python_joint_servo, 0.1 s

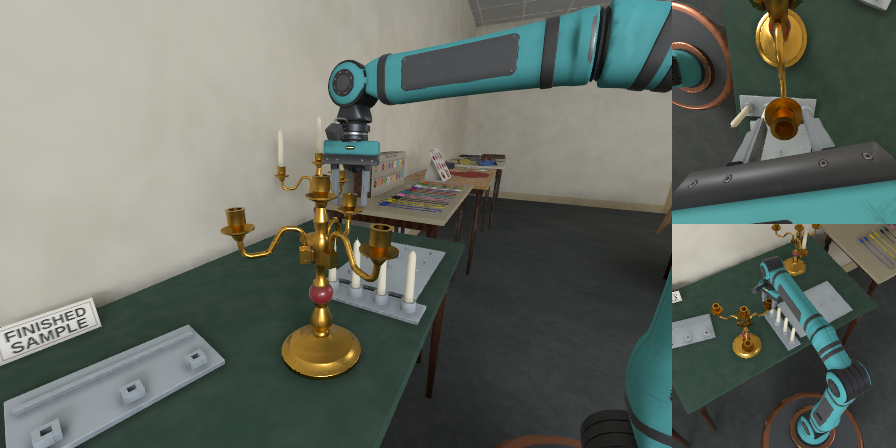R joints -20 -5 99 3 87 69, 567 194 279, -3 5 -100, 77 64 1, 50. Base. Camera 67 605 411, 77 -58 -28, -60 -80 1
arm.servo_j([-0.344, -0.090, 1.728, 0.056, 1.512, 1.213])
arm.gripper.move(0.050)
base.move(0.000, 0.000, 0.000)

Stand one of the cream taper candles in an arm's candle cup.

arm.servo_j([-0.312, -0.079, 1.678, 0.093, 1.567, 1.209])
